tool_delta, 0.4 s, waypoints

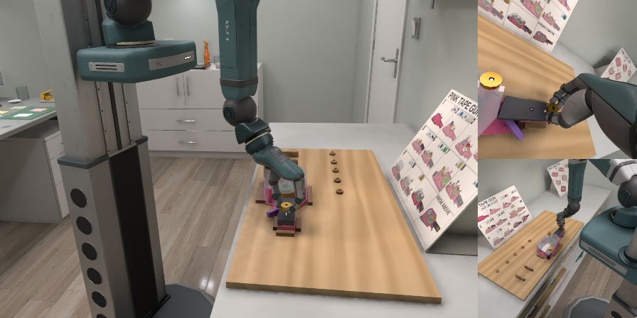R 92 414 786, 0 100 0, 78 0 -63, 16, tips 15 29 124, 24 62 125, 6 58 126. Base. Camera 493, -1 36 93, 100 3 0

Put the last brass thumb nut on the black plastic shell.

R500500507500500500485t501517495i499491497m500491496 B500500500
